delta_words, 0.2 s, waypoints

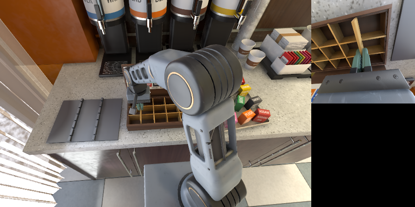R -71 561 410, 1 100 -4, -100 1 -6, 3. Base. Head -4 53. Camera 645, 0 80 60, 100 0 0

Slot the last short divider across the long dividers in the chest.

R down 6 tipaway 0 close 3 B500500500
